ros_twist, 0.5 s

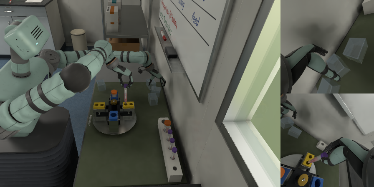R 519 64 252, 2 -2 -100, 97 -25 2, 12, tips 12 27 104, 19 52 105, 3 50 105. L 716 290 88, 0 0 -100, -95 30 0, 80, tips 12 7 104, 18 -86 105, 3 -85 105. Base. Camera 520 -719 801, 8 79 -61, 100 -6 4

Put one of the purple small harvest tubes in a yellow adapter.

right_twist: {linear: {x: 0.001, y: 0.001, z: -0.033}, angular: {x: 0.00, y: -0.01, z: 0.00}}
right_gripper: {position: 0.000}
right_thumb: {thumb_x: 0.003, thumb_y: 0.000, thumb_z: 0.000}
right_index: {index_x: 0.000, index_y: -0.002, index_z: -0.002}
right_middle: {middle_x: 0.000, middle_y: 0.000, middle_z: 0.000}
left_twist: {linear: {x: 0.000, y: -0.002, z: 0.000}, angular: {x: 0.00, y: 0.00, z: 0.00}}
left_gripper: {position: 0.079}
left_thumb: {thumb_x: 0.000, thumb_y: 0.000, thumb_z: 0.000}
left_index: {index_x: 0.000, index_y: 0.000, index_z: 0.000}
left_middle: {middle_x: 0.000, middle_y: 0.000, middle_z: 0.000}
cmd_vel: {linear: {x: 0.000, y: 0.000}, angular: {z: 0.000}}
